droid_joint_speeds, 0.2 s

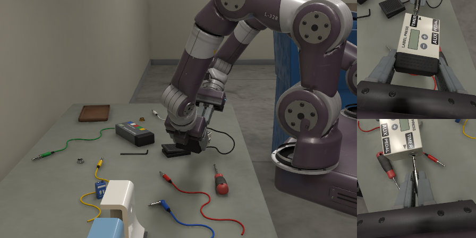R joints -1 65 -25 102 -130 -61 -146, 494 -32 146, -16 66 -73, 93 35 12, 12. L joints 10 -3 64 94 82 42 26, 426 102 156, 34 -61 -71, -93 -35 -14, 70. Torso joints 716. Base. Camera -257 948 577, 62 -72 -31, -76 -65 -1

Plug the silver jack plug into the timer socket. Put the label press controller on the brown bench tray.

[-0.06, -0.03, 0.01, 0.05, 0.04, 0.04, 0.01, 1.00, 0.00, 0.00, 0.00, 0.00, 0.00, 0.00, 0.00, 0.37, 0.000, 0.000, 0.000, 0.00]
